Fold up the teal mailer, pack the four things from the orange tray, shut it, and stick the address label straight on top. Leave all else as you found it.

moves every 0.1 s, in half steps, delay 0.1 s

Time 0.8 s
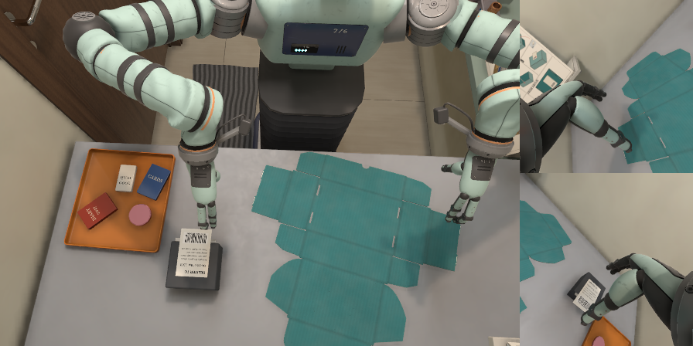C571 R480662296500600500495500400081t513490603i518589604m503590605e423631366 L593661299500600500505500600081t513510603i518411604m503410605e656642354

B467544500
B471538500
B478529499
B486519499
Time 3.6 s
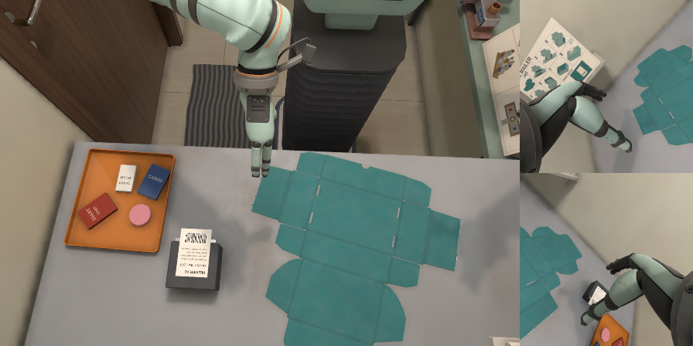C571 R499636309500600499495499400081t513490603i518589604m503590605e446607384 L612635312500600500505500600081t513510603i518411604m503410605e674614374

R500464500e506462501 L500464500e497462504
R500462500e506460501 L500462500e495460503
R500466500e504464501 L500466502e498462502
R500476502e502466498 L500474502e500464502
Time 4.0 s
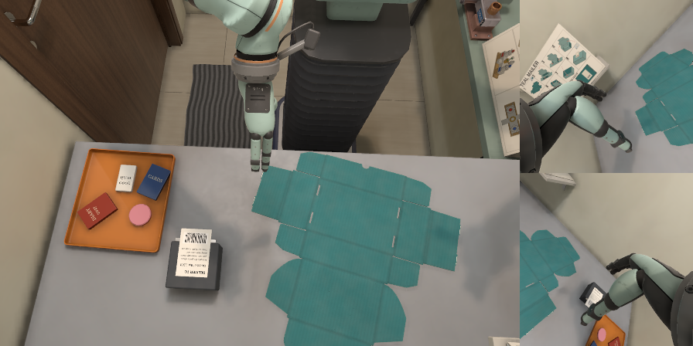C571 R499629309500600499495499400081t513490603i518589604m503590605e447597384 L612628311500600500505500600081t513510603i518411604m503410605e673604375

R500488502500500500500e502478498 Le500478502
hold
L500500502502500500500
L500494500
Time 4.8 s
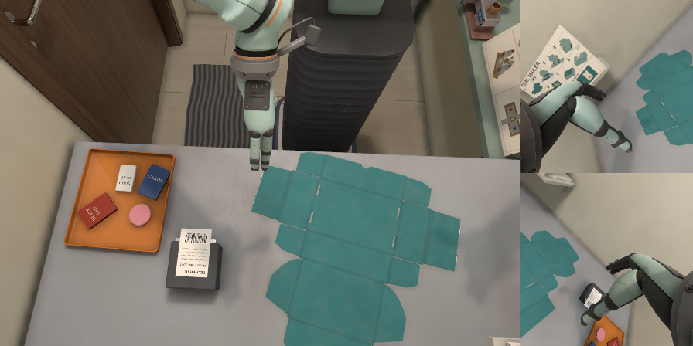C571 R499627309501600500495500400081t513490603i518589604m503590605e447593385 L611626311500600500505500600081t513510603i518411604m503410605e673599375

R530510501505504481500
R549518500508506467500e507516485
R565524501512508453500e505526483
R579524503518512440500e506536479
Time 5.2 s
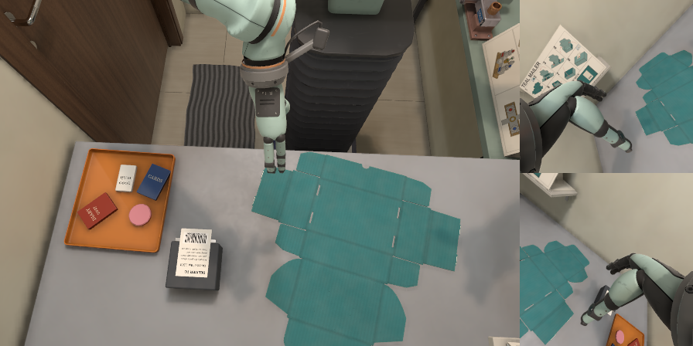C571 R510632309525597506491508401081t513490603i518589604m503590605e448597382 L611626311500600500505500600081t513510603i518411604m503410605e673600375

R590520505527520427500e506540479
R600512507535526417500e508550475
R603500505545532404500e506566477
R598486499557540394500e510576475
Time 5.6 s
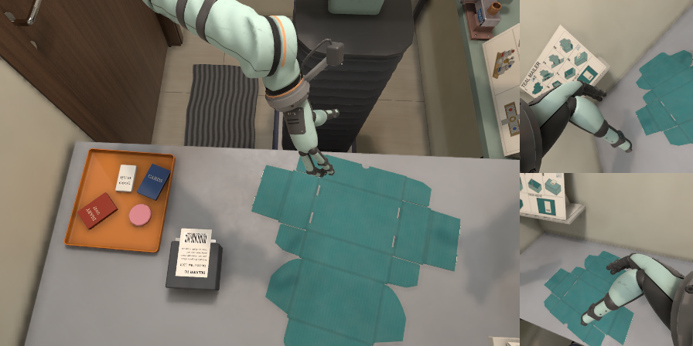C571 R530634309571569516487535407081t513490603i518589604m503590605e449604378 L611626311500600500505500600081t513510603i518411604m503410605e673599375

R583474488573548385500e509584481
R558466471588552377500e510592488
R526468454603554372500e514598492
R494488438616556368500e516604499
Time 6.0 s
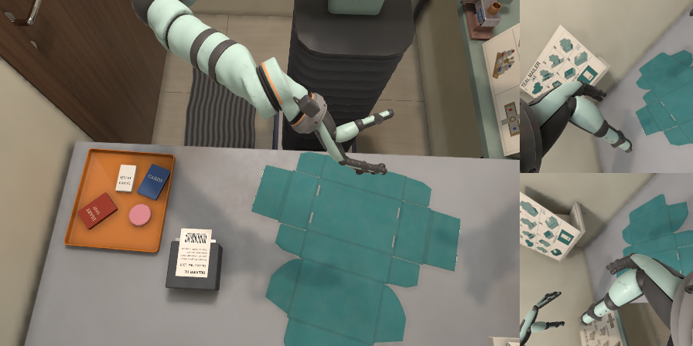C571 R547625302595470489522586455081t513490603i518589604m503590605e452626373 L612626311500600500505500600081t513510603i518411604m503410605e673599375

R471524430628554368500
R461566430638548370500
R461610443642542370500
R464648459642542370500
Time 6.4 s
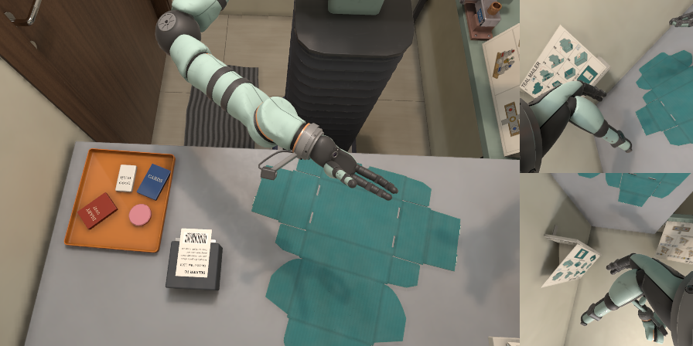C571 R538638284529457414590542510081t513490603i518589604m503590605e457649376 L611626311500600500505500600081t513510603i518411604m503410605e673599375

R471674481640546370500e543604534
R471682501636554371500e546598538
R463662514620566383500e548586541
R452624520597572409500e547568534
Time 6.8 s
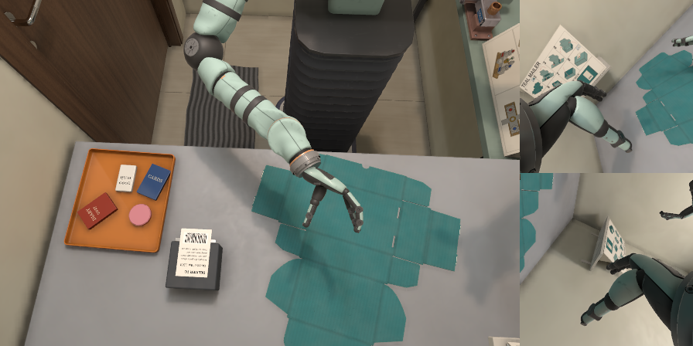C571 R529679282491548413582454466081t513490603i518589604m503590605e467670384 L612626311500600500505500600081t513510603i518411604m503410605e673599375

R442584520574570436500
R439564526563562454500
R443558535557556463500
R450554544552550470500
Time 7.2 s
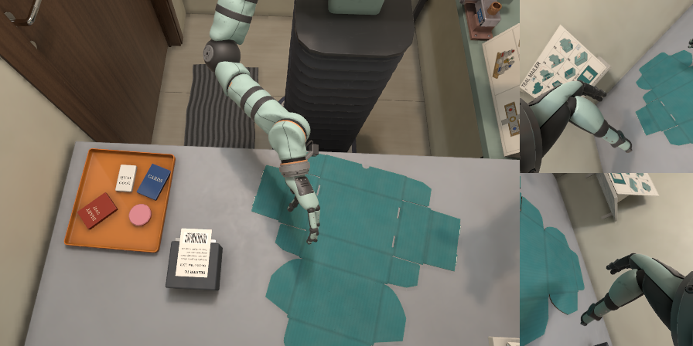C571 R517697289487588455533461414081t513490603i518589604m503590605e475680390 L612626311500600500505500600081t513510603i518411604m503410605e673599375

R457548549547544476500
R467542549542536481500
R474536546535530484500
R481528541529524487500
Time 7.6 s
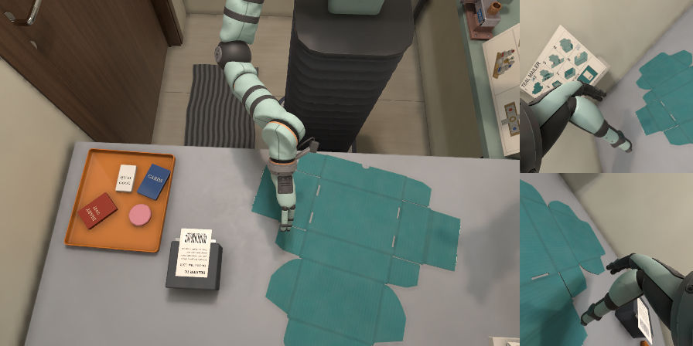C571 R510707299494599485505485401081t513490603i518589604m503590605e479684393 L612626311500600500505500600081t513510603i518411604m503410605e673599375

R486520534524518490500
R489512527517512493500
R493506515509506497500
hold
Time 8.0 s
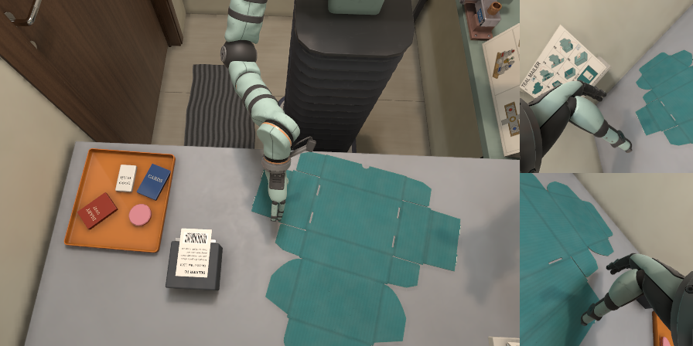C571 R508712306500600501492501400081t513490603i518589604m503590605e483686396 L612626311500600500505500600081t513510603i518411604m503410605e673599375

R499498504502500500500
R500496502
hold
hold
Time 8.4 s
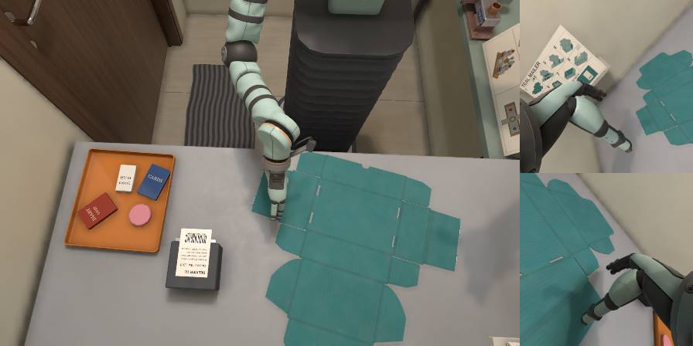C571 R508712306500600502492502400081t513490603i518589604m503590605e483686396 L612626311500600500505500600081t513510603i518411604m503410605e673599375

hold
R497494504
hold
hold
R500496502
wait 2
R500500502 L497536479500508500500
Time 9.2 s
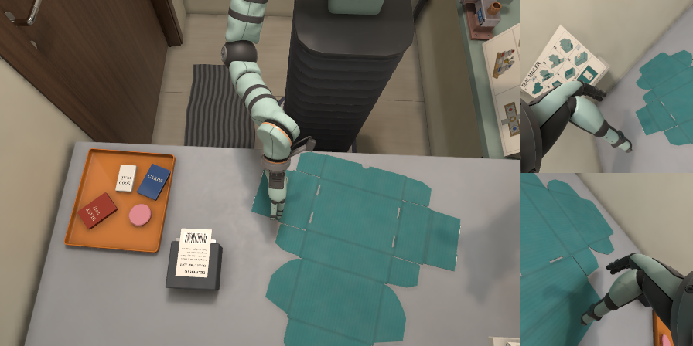C571 R508712307500600502492502400081t513490603i518589604m503590605e483686396 L612626311500600500505500600081t513510603i518411604m503410605e673599375

R499504504 L495574457500518500500
R500508502 L497586447500520500500
R498506500 L497586445500520500500
R498506502 L495586446500520500500
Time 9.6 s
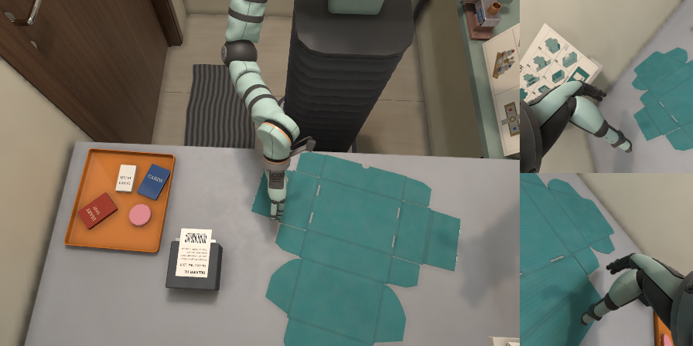C571 R508713307500600502492502400081t513490603i518589604m503590605e483687396 L611639303500600501515499599081t513510603i518411604m503410605e672608372

R499506504 L494584450500520500500
R499506504 L496586451498520500500
R500506502 L497586449498520500500
R500506502 L495586448500520500500
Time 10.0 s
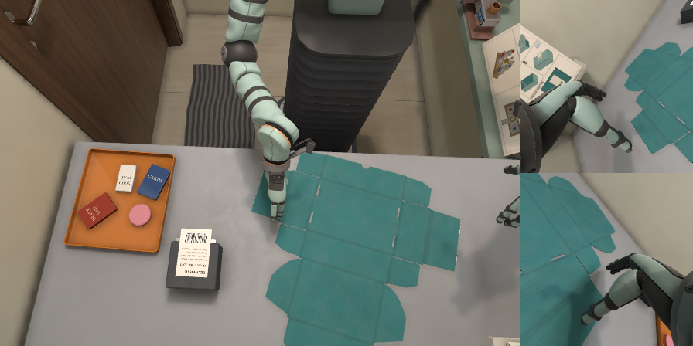C571 R508715307500600502492502400081t513490603i518589604m503590605e483687397 L610661290501600502532498595081t513510603i518411604m503410605e666624365

R500506502 L494588450500520500500
R498506502 L495590457498516500500
R498506502 L498594465498514500500
R499504504 L498596477498510500500
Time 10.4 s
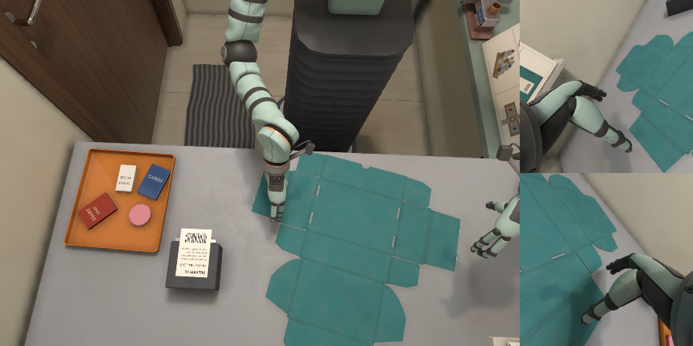C571 R508717306500600502492502400081t513490603i518589604m503590605e483687397 L610681279501600503545497589081t513510603i518411604m503410605e657636361

R499504504 L498598489
R500506502 L499600496
R500506502 L498600500496500499500
R500506502 L498592502
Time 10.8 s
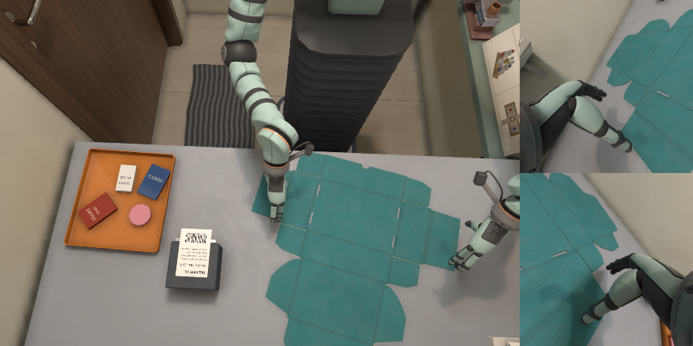C571 R508719307500600502492502400081t513490603i518589604m503590605e483687397 L609704276501600503548497588081t513510603i518411604m503410605e650648361

R500506502 L498580502
L500554502
L499526504
L499506504
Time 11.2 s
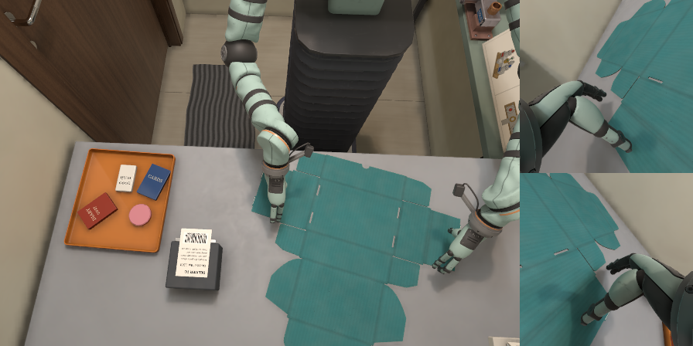C571 R508720306500600502492502400081t513490603i518589604m503590605e483687398 L609719276501600502548498588081t513510603i518411604m503410605e644654361

hold
L500496502
hold
hold
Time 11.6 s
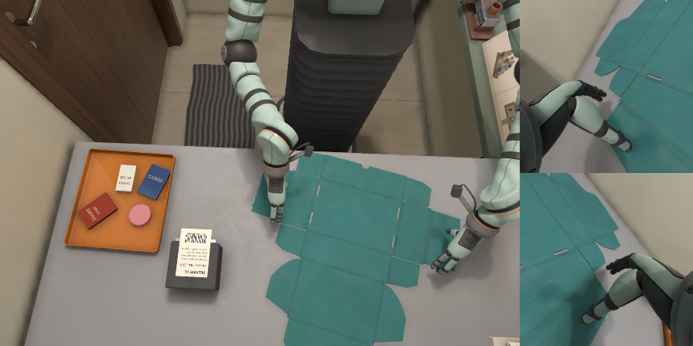C571 R508720307500600502492502400081t513490603i518589604m503590605e483687398 L609720276501600501548498588081t513510603i518411604m503410605e643654361

hold
hold
L499494506
L499492506
hold
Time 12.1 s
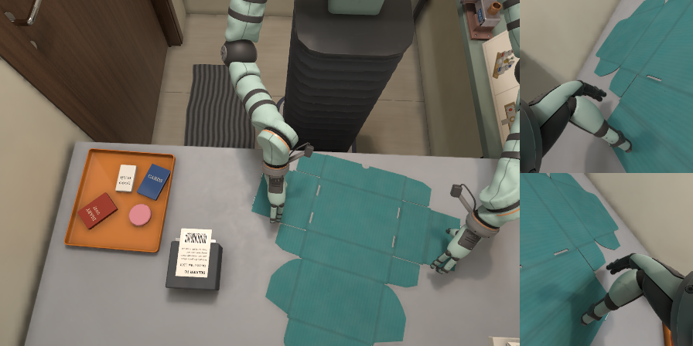C571 R508720307500600502492502400081t513490603i518589604m503590605e483687398 L609720276501600501548498588081t513510603i518411604m503410605e644654361

hold
R498502502 L497500504
R496526499 L496526501
R494550499 L494552499
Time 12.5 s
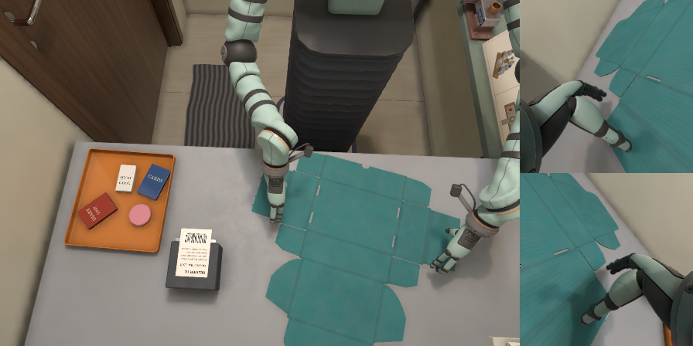C571 R507723306500600502492502400081t513490603i518589604m503590605e482687398 L609722276501600501548498588081t513510603i518411604m503410605e642655361

R496550499 L495552503502500500500
R498536502502500500500 L497536506502500498500
R499516504 L499516506
hold
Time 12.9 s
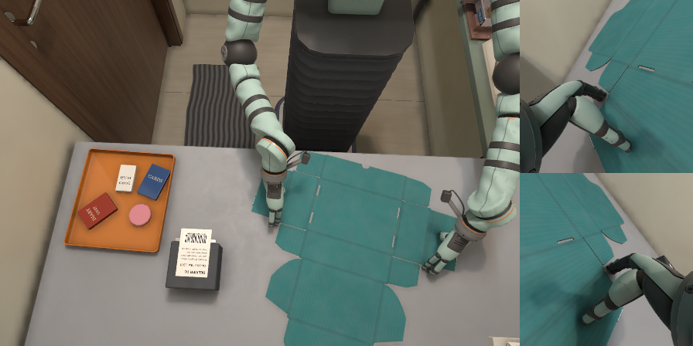C571 R507730306500600502492502400081t513490603i518589604m503591604e483688398 L608730276501600502548498588081t513510603i518411604m503410605e634658361

L500506502
R500508500504500499500
Rm500497502
L501504504m501501501
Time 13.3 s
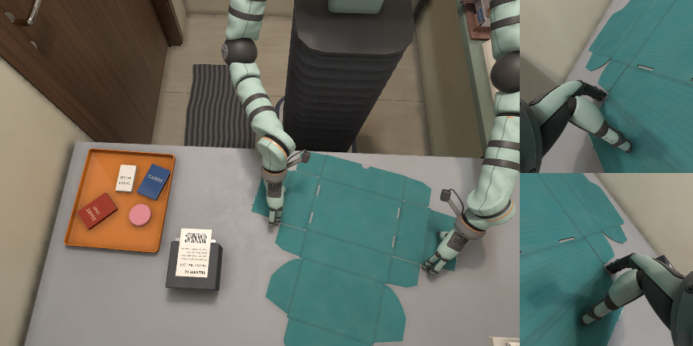C571 R507730306500600501492501400081t513489603i518589604m503592604e483688398 L608730276501600501548499588081t513511603i518411604m503410604e633659361

R496508511504496499500m501496502 L501502520504498499500m501501502
R494506523504494499500 L501500541504494499500m501502502e572500520
R493506531504494499500m500494502 L500500559502492498500m501505502
R490504535504492501500m500490503 L500502571502492500500
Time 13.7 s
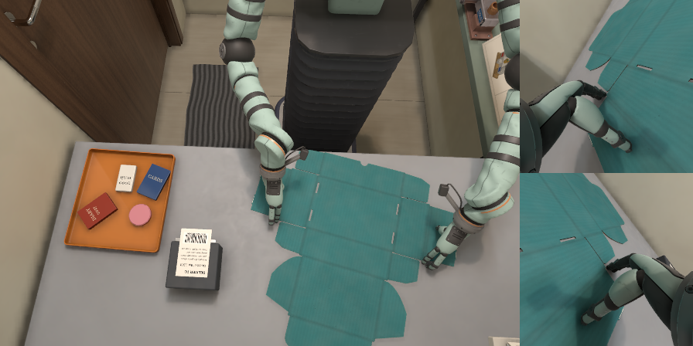C571 R506730309500600501495501400081t513490603i518589604m504596604e480689402 L608730282502600501544498590081t513511603i518410604m503406605e646659365

R489504539504490501500m500489503 L499500577504492501500m500508501
R489504539504490499500m500489503 L497500575504492501500m500508501
R490504537504492499500m499489502 L498502573504490501500m500507501
R490506537504492499500m499489502 L498502571504490499500
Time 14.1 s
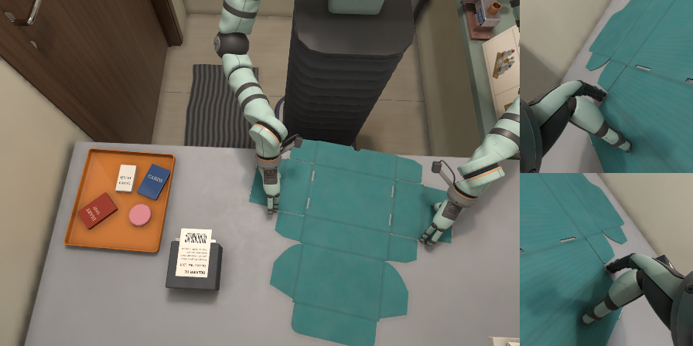C571 R504730317500600501503501400081t513490603i518589604m504593605e476690408 L608730298500600501538499592081t513510603i518410604m503411605e659660374

R490506537504490501500m499489502 L498502571502492498500
R492506537504490501500 L496502570502492500500
R492506533506492499500m500490501 L497502566504492501500
R493506529506494499500m501489501 L498502559504492499500i500501501m501503501
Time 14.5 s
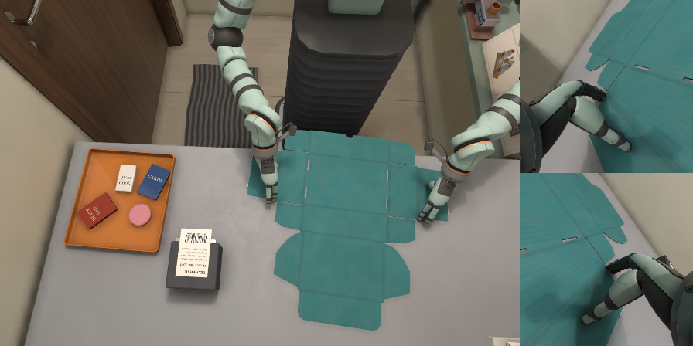C571 R503730324500600501510501400081t513490603i518589604m503590605e472691414 L608730312500600501532499595081t513511603i518410604m503411605e666664382

R491506527504494501500 L496502548504494499500
R492506523504494501500 L497502538504496499500
R495506515 L500504524
Rm500493502 L500504512502498500500i501500500m500503500
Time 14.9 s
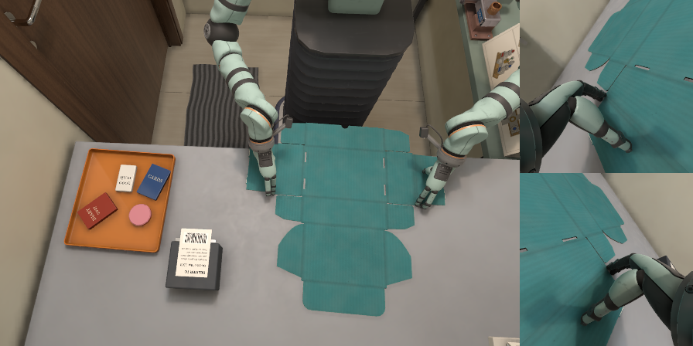C571 R502730327500600501513501401081t513489603i518590604m504588605e470691418 L608730319501600501529498596081t513511603i518412605m504410605e668665387

hold
Rm500494502
Li500499500 B499500500
B492500500
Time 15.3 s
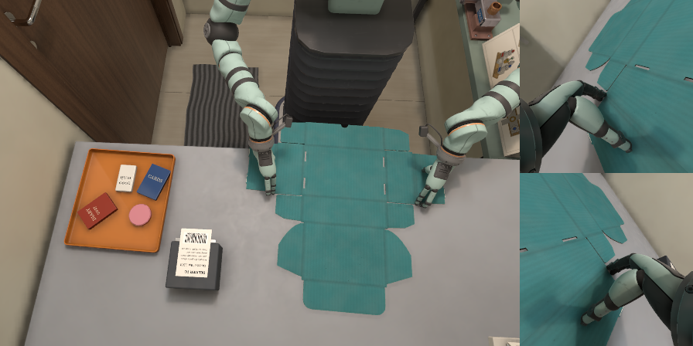C571 R502730328500600501513501401081t513489603i518590604m503588605e470691418 L608730319500600501528499596081t513511603i518411604m504410605e669666387

Rm500495501 L499502506 B481500500
B476499500
Rm501490502 Lm500507502 B483499501
Rm501490502 Li500502501
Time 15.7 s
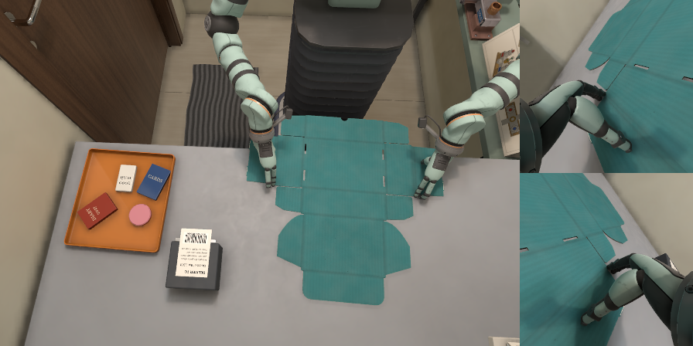C571 R502730337499600501513501401081t513489603i518590604m503588606e470691426 L608730329500600501528499596081t513511603i518410604m504412605e669666396

Lm500501501
Rm500497501 Lm500497500
Lm500496499
Rm499508501 Lm500494499
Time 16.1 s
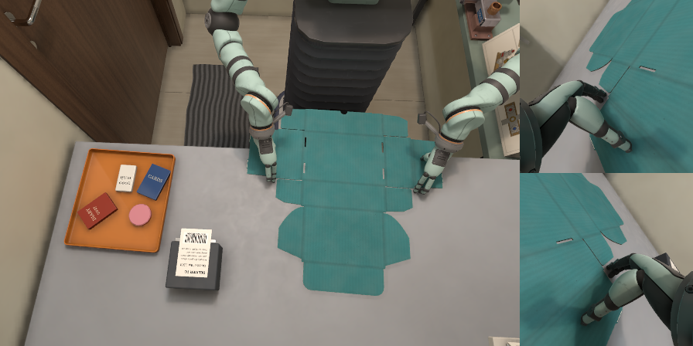C571 R502730336499600501514501401081t513489603i518589604m504576606e470690426 L608730328500600501528499596081t513511603i518411604m504414605e669665396

Rm499512501
Rm499514500 Lm499495500
Rm499514499
Rm499514499
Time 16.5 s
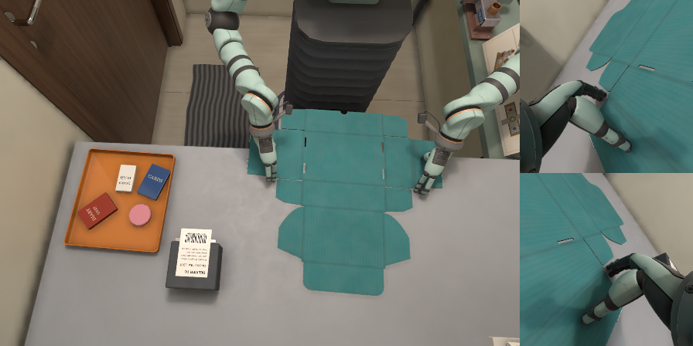C571 R502730337499600501513501401081t513489603i518589604m504585606e470691426 L608730328500600501528498596081t513510603i518411604m503410605e669666396

Rm499511499
R497484493500502498500m499508499 L498486498500500500500
R494456487503504492500 L499464496
R493446481509510483500m500497500 L488456500502504500500m500501500
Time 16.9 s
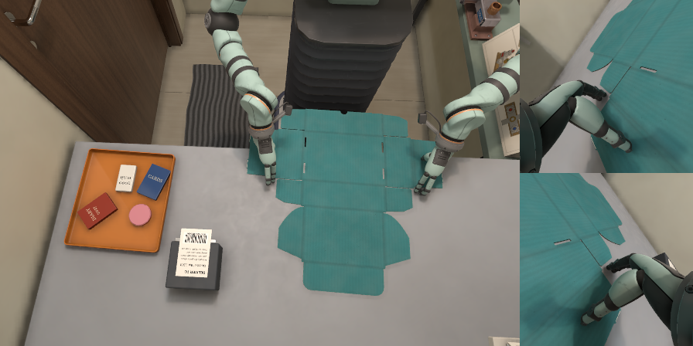C571 R502726334502600502512501401081t513489603i518589604m503596604e469690425 L608727327500600501528499596081t513510603i518411604m503408605e670664395

R494464479513516470500m501494501 L470464509502510500500m500502500
R496480477515520462500 L450474518500514498500
R496486475517522460500 L437486524500518498500
R497488473517524460500 L429494526502520500500
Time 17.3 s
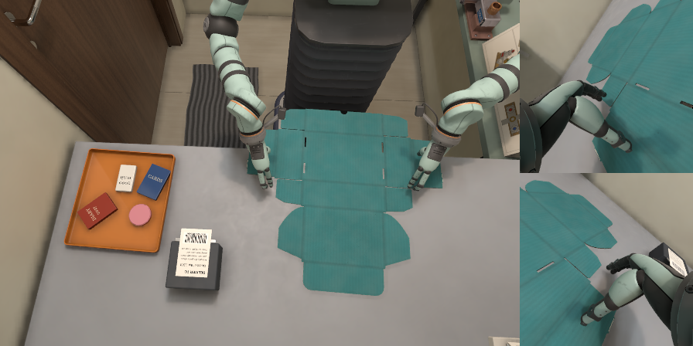C571 R502721330525596510501510400081t513489603i518589604m503591605e470689420 L600722330501600502536498593081t513511603i518411604m503410605e669663393

R496490475515524460500m500499500 L429498526502518500500
R496492475515522460500 L428498528502518500500
R496490475515522460500 L428498528502520500500
R498492477517524460500 L428500528500520500500
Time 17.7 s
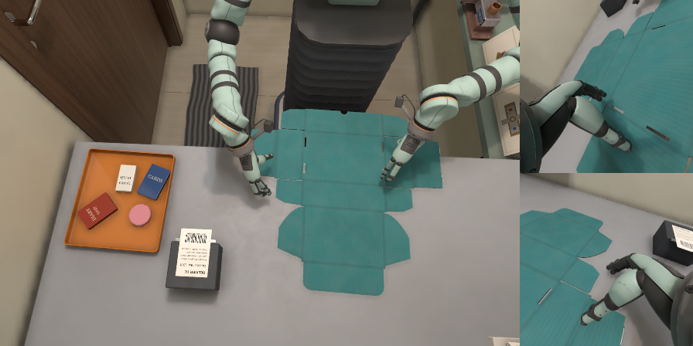C571 R502719323559580514488526404081t513490603i518589604m504590605e471687413 L582722336502600504551496586081t513511603i518411604m503410605e659667388

R498492477517524460500 L428498528500520500500
R498494475515522462500 L430500527502520500500e457506476
R501496470515522462500 L435506523500518500500
R508506463514520466500 L446512517498514502500
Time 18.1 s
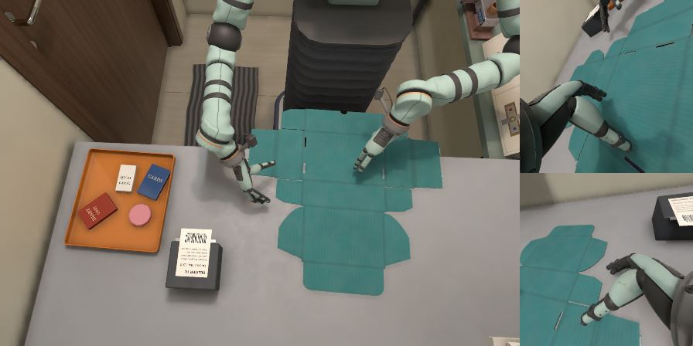C571 R502717317582556511482543411081t513490603i518589604m504590605e474685407 L566723342503600503563496578081t513511603i518411604m503410605e650670383

R514522452510516475500 L459518511497510506500
R516524456507510485500 L475516506497506506500
R515514474503506492500 L487510504
R508504489 L493502503498502502500
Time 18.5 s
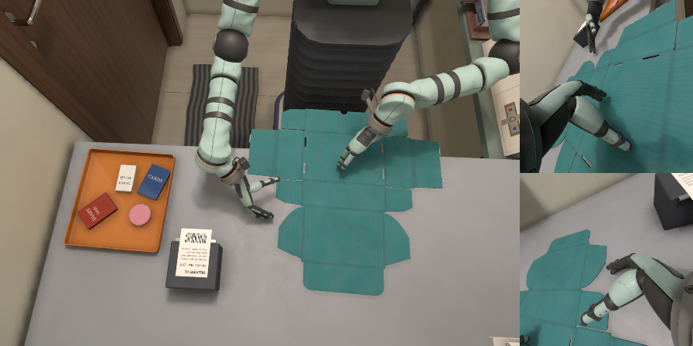C571 R505721307590543507482551416081t513490603i518589604m504590605e479681398 L560727343501600501567498574081t513511603i518411604m503410605e645673384

R502500498
hold
L502498502
hold
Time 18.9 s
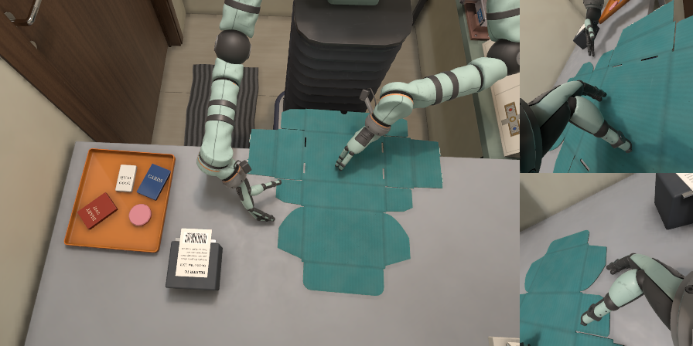C571 R505722307590543506481551416081t513490603i518589604m504590605e479681397 L559727343500600501568499574081t513511603i518411604m503410605e645673384

hold
hold
L504500501
hold
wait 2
